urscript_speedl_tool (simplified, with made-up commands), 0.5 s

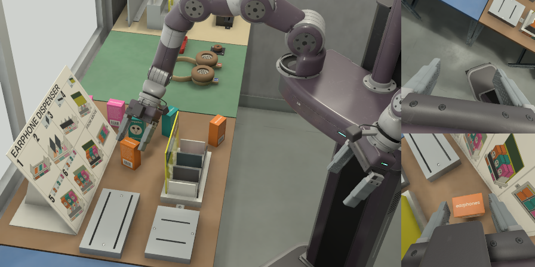R -161 1049 1244, -36 72 -60, -85 0 52, 72. L 346 794 829, -43 90 -6, -15 0 99, 94. Base. Camera 1958, 3 63 78, 100 -5 0

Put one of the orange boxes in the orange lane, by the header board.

right: speedl(in_tool([-0.002, -0.001, 0.000, 0.00, 0.00, 0.00]), a=5)
right: rq_move(84)
left: speedl(in_tool([0.000, 0.000, 0.000, 0.00, 0.00, 0.00]), a=5)
left: rq_move(0)
set_base([0.000, 0.000, 0.000])
